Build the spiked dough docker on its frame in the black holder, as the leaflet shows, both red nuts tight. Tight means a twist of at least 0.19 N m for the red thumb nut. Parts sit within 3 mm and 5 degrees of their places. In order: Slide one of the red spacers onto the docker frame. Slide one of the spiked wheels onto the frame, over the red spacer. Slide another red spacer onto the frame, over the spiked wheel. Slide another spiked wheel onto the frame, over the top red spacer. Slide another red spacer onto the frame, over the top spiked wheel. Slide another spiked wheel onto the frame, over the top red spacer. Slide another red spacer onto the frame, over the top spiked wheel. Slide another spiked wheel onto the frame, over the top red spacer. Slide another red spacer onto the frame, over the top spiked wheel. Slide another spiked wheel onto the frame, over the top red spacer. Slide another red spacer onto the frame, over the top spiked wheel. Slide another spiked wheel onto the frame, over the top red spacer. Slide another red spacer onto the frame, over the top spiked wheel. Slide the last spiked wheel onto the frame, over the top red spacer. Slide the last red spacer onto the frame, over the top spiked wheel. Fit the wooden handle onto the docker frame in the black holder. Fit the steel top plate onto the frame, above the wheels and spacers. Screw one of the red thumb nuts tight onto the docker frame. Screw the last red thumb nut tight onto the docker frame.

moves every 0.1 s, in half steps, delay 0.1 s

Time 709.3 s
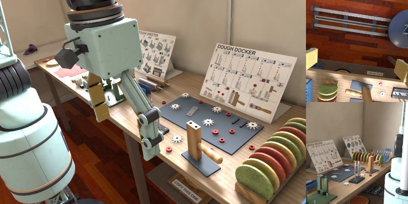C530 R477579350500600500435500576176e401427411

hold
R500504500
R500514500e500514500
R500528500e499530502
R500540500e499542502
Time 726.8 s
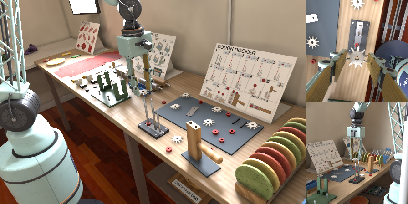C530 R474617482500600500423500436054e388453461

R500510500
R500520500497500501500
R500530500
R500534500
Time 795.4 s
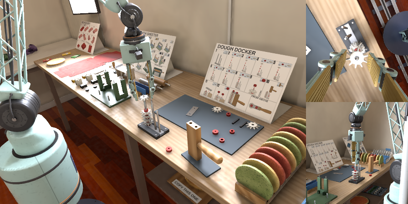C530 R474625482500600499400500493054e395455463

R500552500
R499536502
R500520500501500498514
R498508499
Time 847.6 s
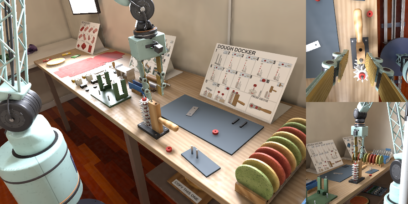C530 R488614470501600501410501456044e397456458

R554500541499534502500
R559530544499534502500
R553544543500534500500
R552554542501536498500
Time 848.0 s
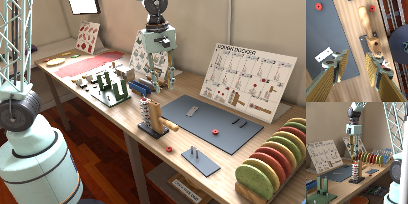C530 R499615478499600499402499480044e405458462

R550558541502536497500
R547560538502536497500
R545562537502536497500
R545564537502536497500
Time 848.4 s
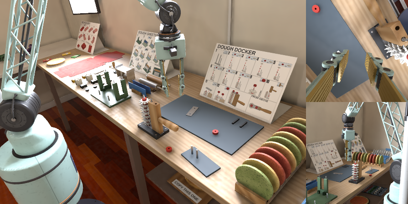C530 R509627486499600499400499507044e420466467

R544564534502536497500
R546564536501536496500
R545564537501538496500
R545564537502536497500
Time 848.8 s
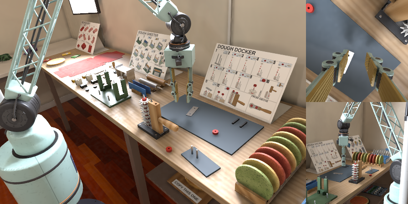C530 R519641494499600499406499534044e435474473

R543562533502534497500
R538554530502526497500
R527540525502516497500
R519524515
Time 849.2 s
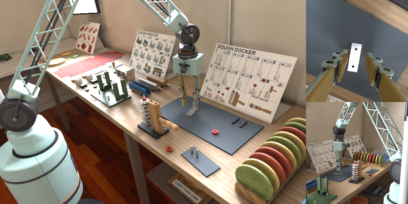C530 R528652500499600499416499554044e447484478

R512516511501502496500
R507508504
R502502501501500498500
hold
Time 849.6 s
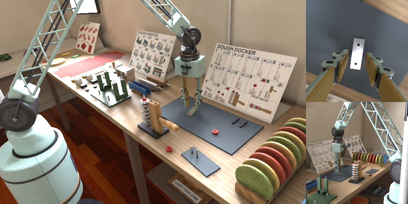C530 R530655502500600500417500555044e450487480

hold
R499516502
R500532500
R500534500
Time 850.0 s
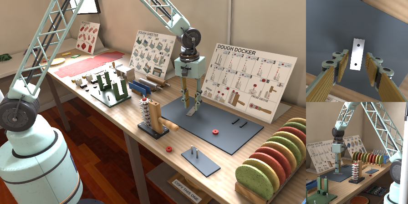C530 R530657502500600500417500555044e450487480

R498522499
R500508500
R502504501
hold
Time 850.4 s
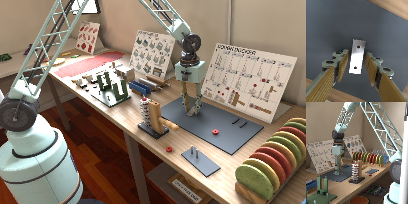C530 R530662502500600500417500555044e453489481

R500500500500500500476
hold
hold
hold
hold
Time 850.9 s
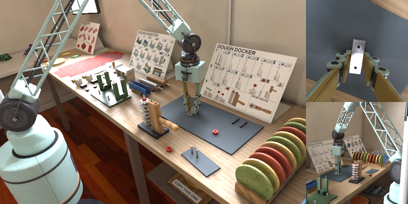C530 R530662502500600500417500555029e453490481

hold
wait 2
R489480495500494500500
R478460490500486500500
R468442483500476500500
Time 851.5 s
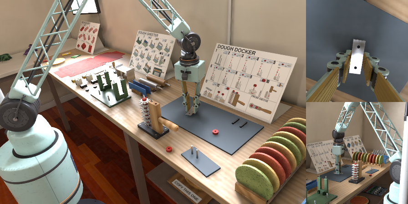C530 R528659502500600500415500553029e452489481

R463442480499468502500
R460438478499462502500
R457440478499462502500
R457442478498462503500
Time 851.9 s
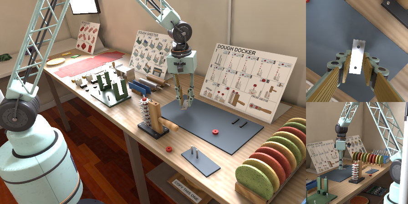C530 R520646497502600500405502530029e441479476

R457444478498462503500
R455444477499462504500
R453444476499462504500
R453446476498460503500
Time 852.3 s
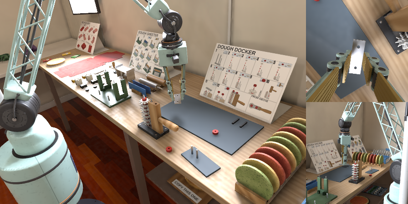C530 R511634493502600501400502502029e428470472

R452448475498460503500
R450450474498462503500
R448452473498462503500
R446456473498462503500
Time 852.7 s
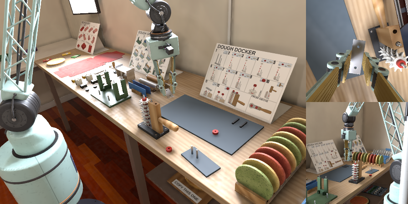C530 R500623487502600500404502473029e414462467

R442460471499462504500
R441468470501462503500
R439480469499464502500
R443494469498470503500
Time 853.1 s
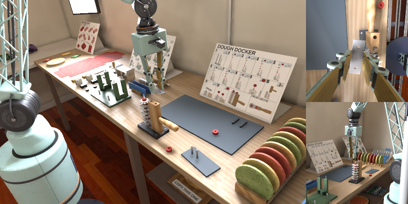C530 R488616481502600501415502447029e399456463

R452508475498478503500
R468514483
R482512491
R495506497
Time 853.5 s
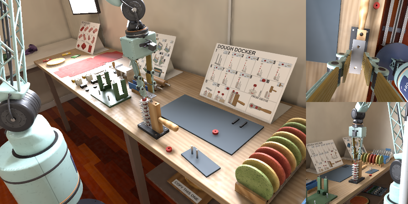C530 R479617477501600501423501436029e391454460

hold
hold
R500504500500498500500
R500508500
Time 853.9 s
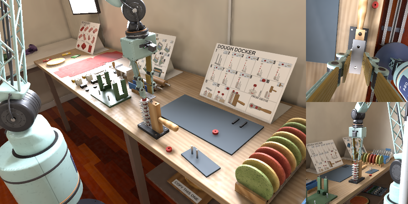C530 R478617476500600500423500436029e392454460

R500510500
R500510500
R500512500
R498514499
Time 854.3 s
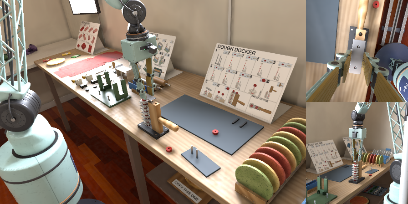C530 R478620476500600500423500436029e393455460

R498514499
R500512500
hold
R500502500
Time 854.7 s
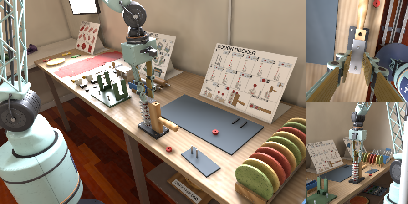C530 R478623476500600500423500436029e395455461

hold
hold
R500502500500500500513
hold
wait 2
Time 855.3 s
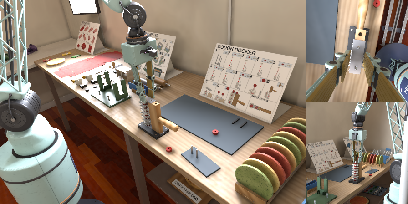C530 R478623476500600500423500436041e396455461

R501486498500504500500
R504464493500510500500
R511444476500522500500
R522434450500538500500
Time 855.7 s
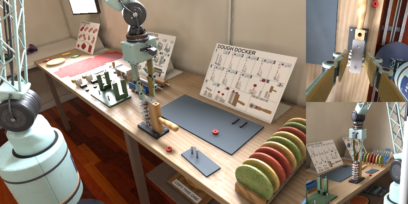C530 R479619476500600500421500438042e393454460

R534448424500552500497
R541474407499556502500
R544510402499556502500
R543540406497556501500
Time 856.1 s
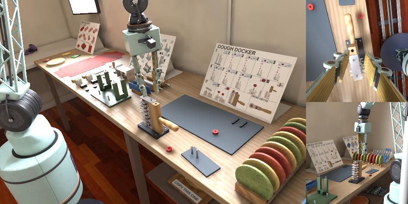C530 R485609461501600501405501468039e390453455

R538564415496556499500
R533584428496556499500
R524596442496556499500
R520604456494558498500
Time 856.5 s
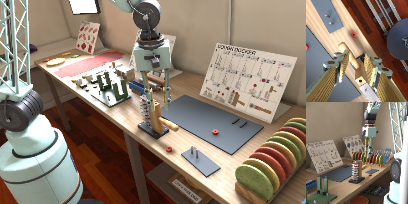C530 R493621444499600502400499509039e405458448

R514608468495556497500
R507606478495554497500
R504594486497544498500
R502574494497530498500
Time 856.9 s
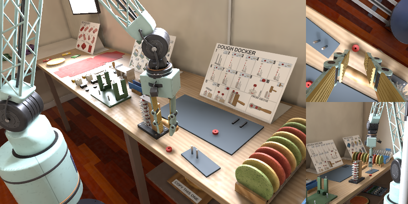C530 R496643436499600501413499548039e423466444

R501552496498518496500
R498532499
R500518500
hold
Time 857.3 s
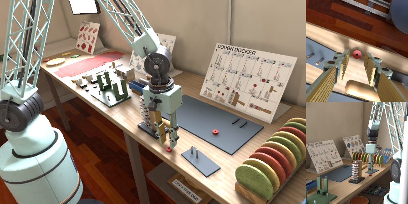C530 R496655435500600500421500562039e432472442

hold
hold
R500518500
R500534500
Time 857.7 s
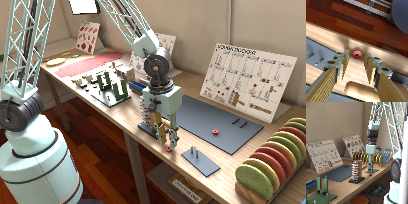C530 R496656435501600500421500561039e433472442

R500536500
R498524499
R498512499500500500500
hold
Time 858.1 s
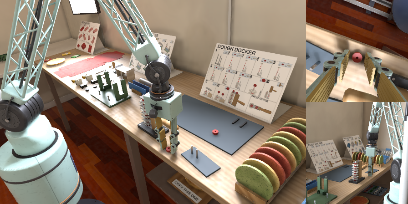C530 R496662435500600500421500561039e438475442

hold
R499500502500500500476
hold
hold
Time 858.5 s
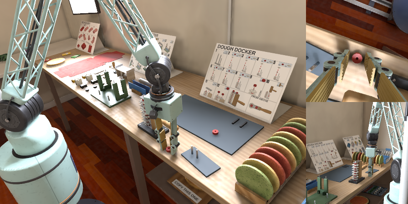C530 R496663435500600500421500561039e438475442

hold
hold
hold
hold
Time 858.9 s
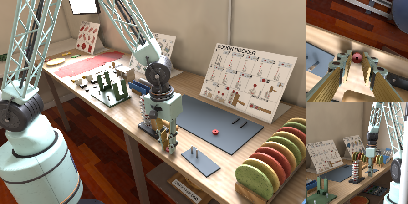C530 R496663435500600500421500561025e438475442

hold
R500476500500498500500
R500450500500492500500
R499418502500468500500
R501404503500442500500
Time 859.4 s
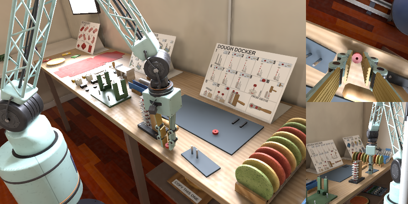C530 R496656435501600500418501557025e434473442

R497392508499428502500
R495392511499424502500
R491396518501424503500
R488398525501424503500
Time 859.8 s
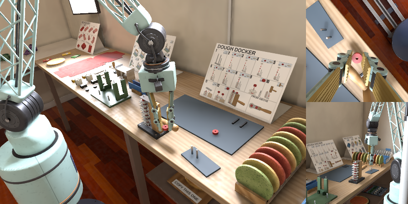C530 R495633437502600499400502507025e416463445

R482404538501424503500
R477412552501424503500
R468434570501422503500
R458460585501422503500
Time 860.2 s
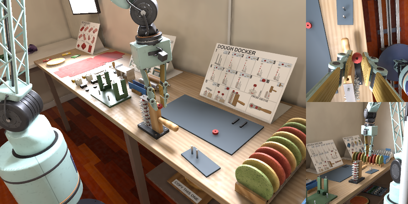C530 R491613446502600499412501452025e399456450

R454490594501424503500
R453508596502424504500
R455522595504424505500
R455528588505430503500
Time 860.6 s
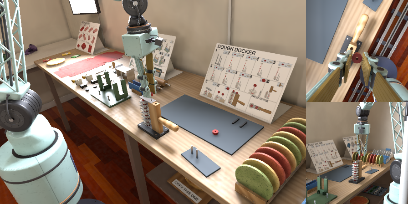C530 R482611466501600497451498413025e389453456

R464526572506448502500
R472518553506468502500
R482510534505484503500
R489506519505494503500
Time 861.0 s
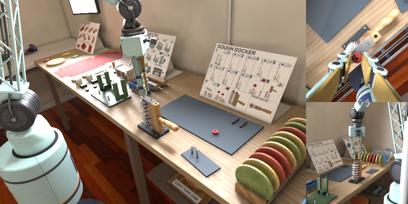C530 R475616480501600498484498401025e388453461

R496504509
hold
hold
hold
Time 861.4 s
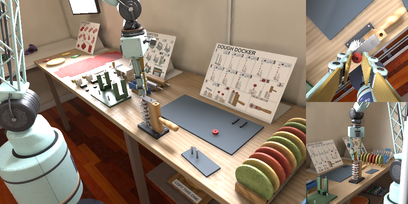C530 R474617482500600500485500401025e388453461

R500504500
R500508500
R500508500
R500508500
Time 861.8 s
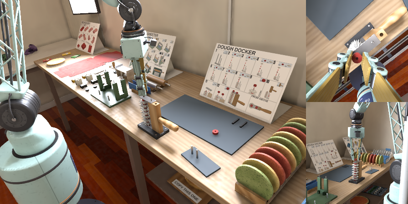C530 R474618482500600500485500401025e389453461

R500508500
R500508500
R500508500
R500508500
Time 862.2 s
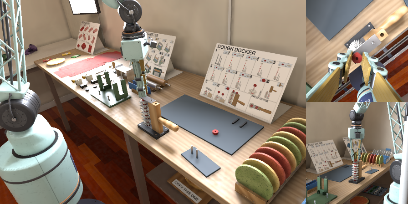C530 R474619482500600500485500401025e390454462

hold
hold
hold
R500504500500516500500
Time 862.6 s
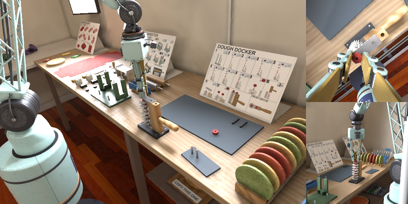C530 R474620482500600500485500401025e391454462

R500504500500536500500
R500504500500556500500
R500504500500572500500
R500504500500580500500
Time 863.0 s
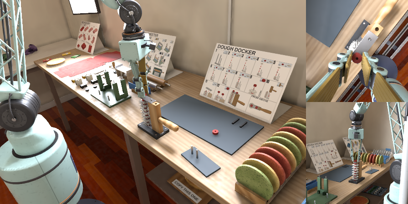C530 R474620482500600500455500411025e391454462

R500504500500582500500
R500504500500582500500
R500504500500580500500
R500504500500582500500
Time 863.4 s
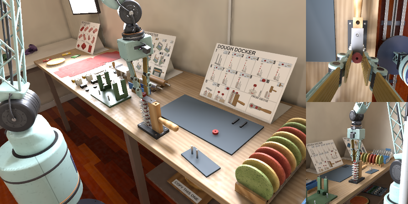C530 R474620482500600500412500452025e391454462

R500504500500582500500
R500504500500582500500
R500504500500580500500
R500504500500580500500
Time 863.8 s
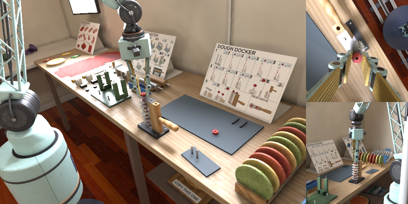C530 R474620482500600500401500510025e391454462

R500504500500580500500
R500504500500582500500
R500504500500582500500
R500504500500582500500
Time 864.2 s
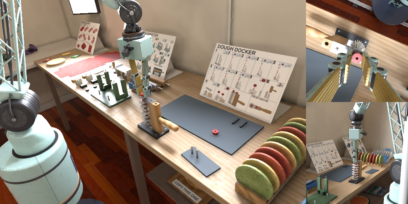C530 R474620482500600500424500565025e391454462

R500504500500580500500
R500504500500580500500
R500504500500582500500
R500504500500582500500
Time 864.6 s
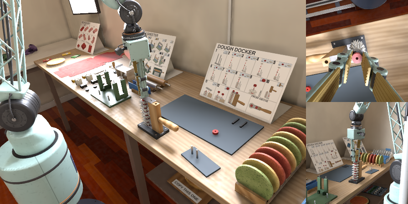C530 R474620482500600500473500596025e391454462

R500504500500582500500
R500504500500582500500
R500504500500582500500
R500504500500580500500
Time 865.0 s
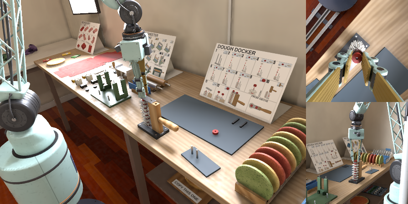C530 R474620482500600500533500594025e391454462

R500504500500580500500
R500504500500582500500
R500504500500582500500
R500504500500580500500
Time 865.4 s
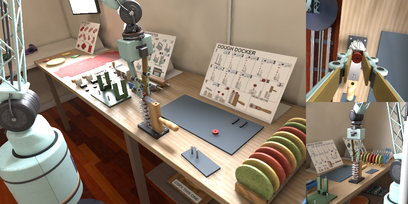C530 R474620482500600500581500559025e391454462

R500504500500580500500
R500504500500582500500
R500504500500582500500
R500504500500582500500
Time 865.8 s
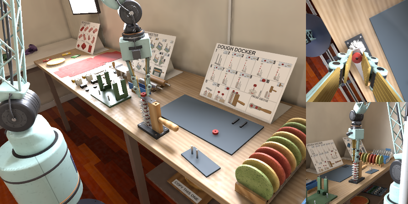C530 R474620482500600500600500503025e391454462

R500504500500582500500
R500504500500580500500
R500504500500580500500
R500504500500582500500
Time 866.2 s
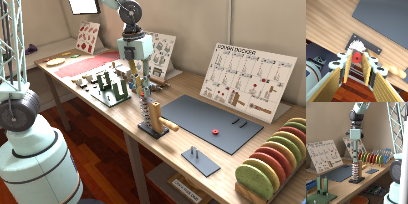C530 R474620482500600500584500446025e391454462

R500504500500578500500
R500504500500558500500
R500504500500534500510
R500504500500516500506
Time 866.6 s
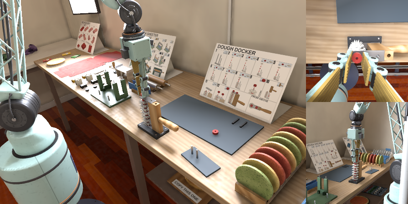C530 R474620482500600500549500413025e391454462

hold
hold
hold
hold
R500500500500484500500
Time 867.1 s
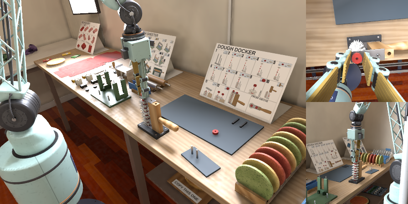C530 R474621482500600500546500411031e391454462

R500500500500466500500
R500500500500444500500
R500500500500426500500
R500500500500418500500
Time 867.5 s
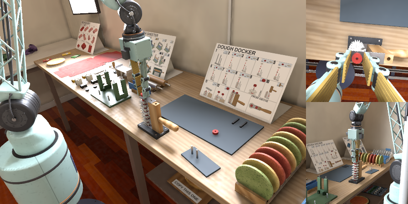C530 R474620482500600500565500424031e391454462

R500500500500418500500
R500500500500418500500
R500500500500418500500
R500500500500418500500
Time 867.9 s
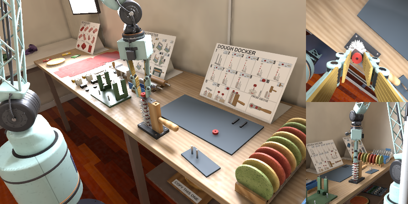C530 R474620482500600500597500476031e391454462

R500500500500418500500
R500500500500418500500
R500500500500418500500
R500500500499418502500
